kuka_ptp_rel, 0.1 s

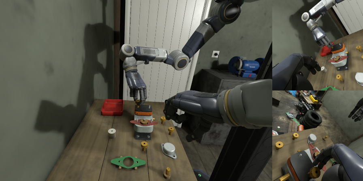R joints 2 40 -22 55 50 -99 -98, 485 -47 136, 0 0 -100, -46 89 0, 29, tips 15 24 125, 24 69 125, 6 69 125, -10 41 66, -21 40 59. L joints -82 -57 79 101 106 -58 -69, 398 246 222, 16 -27 -95, -47 82 -31, 55, tips 15 -12 124, 24 -82 125, 6 -82 126, -10 -40 66, -21 -39 60. Torso joints 780. Base. Camera 534 518 430, -6 -92 -39, -100 4 6

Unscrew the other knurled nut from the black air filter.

R: PTP_REL {A1 0.52, A2 -4.48, A3 1.51, A4 6.34, A5 -2.93, A6 4.38, A7 9.59}
R: GRIP(28.8)
L: PTP_REL {A1 -0.05, A2 0.00, A3 0.01, A4 -0.01, A5 -0.02, A6 0.02, A7 0.04}
L: GRIP(55.2)
